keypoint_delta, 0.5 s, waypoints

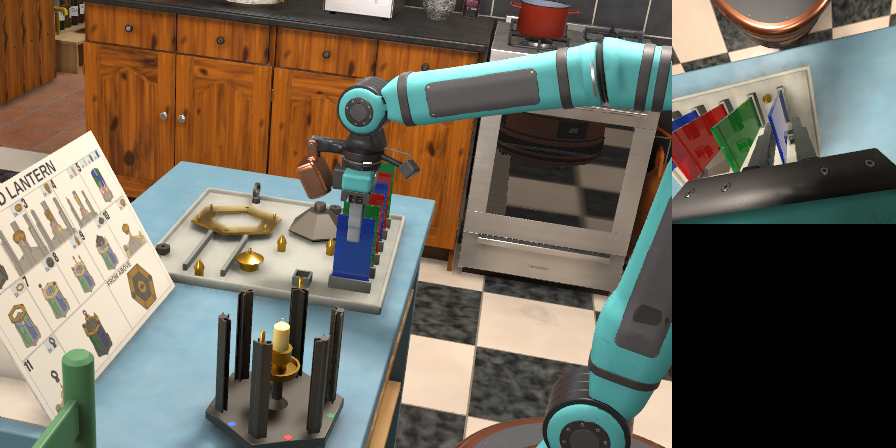R 85 610 1394, 0 100 0, -17 0 -98, 23. Camera 731, 3 39 92, 100 -8 0

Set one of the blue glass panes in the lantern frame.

R500479500496501478504501523
